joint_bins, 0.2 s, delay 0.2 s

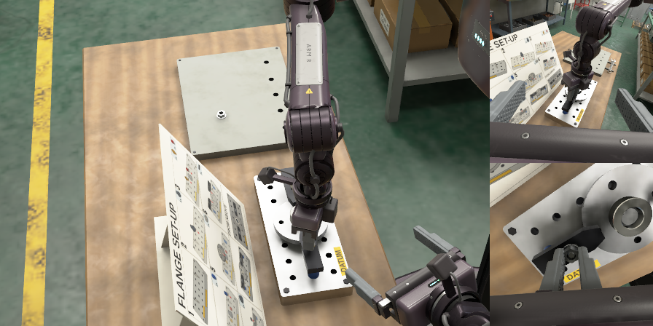R joints 82 8 -103 76 -74 -5 19, 478 7 69, 0 0 -100, -64 -77 0, 16. L joints 44 75 -37 90 -66 58 -139, 491 273 340, 11 -95 -28, -98 -15 13, 110. Torso joints 842. Base. Camera 901 826 1208, -24 -66 -71, -93 38 -4

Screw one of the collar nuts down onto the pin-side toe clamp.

129 128 127 128 128 130 218 0 128 128 129 129 128 128 129 255 127 128 128 128
